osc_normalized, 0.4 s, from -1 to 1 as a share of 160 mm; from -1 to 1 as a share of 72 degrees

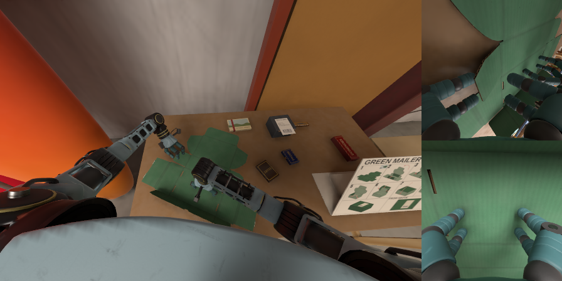R 290 69 16, 0 1 -100, 19 98 1, 81, tips 19 -49 130, 19 47 131, -19 47 131, -19 -51 131. L 416 235 28, -39 -52 -76, -28 -72 63, 40, tips 19 28 112, 19 -28 112, -19 -27 112, -19 28 112. Base. Head 10 57. Camera 117 13 701, 54 9 -84, 17 -98 0

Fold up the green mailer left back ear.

[0.000, 0.000, 0.000, 0.000, 0.000, 0.000, -0.39, 0.000, 0.000, 0.000, 0.000, 0.000, 0.000, 0.000, 0.000, 0.000, 0.000, 0.000, 0.000, -0.018, -0.061, 0.035, -0.032, -0.060, 0.070, 0.30, 0.000, 0.000, 0.000, 0.000, 0.000, 0.000, 0.000, 0.000, 0.000, 0.000, 0.000, 0.000, 0.000, 0.000, 0.000, 0.000, 0.000]
